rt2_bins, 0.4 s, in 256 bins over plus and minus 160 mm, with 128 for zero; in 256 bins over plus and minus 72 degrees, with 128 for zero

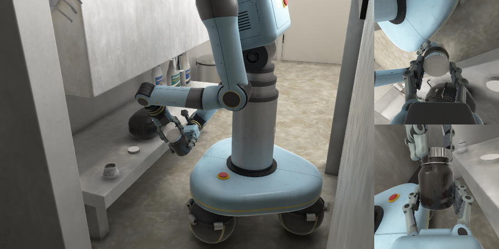R 278 64 2, -7 99 -12, 97 4 -23, 69. L 294 91 68, -19 -47 -86, 66 59 -46, 58. Camera -270 1203 657, 38 -83 -40, -92 -40 -3

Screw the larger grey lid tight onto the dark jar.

0 128 128 128 128 128 128 118 128 127 126 128 128 128 142
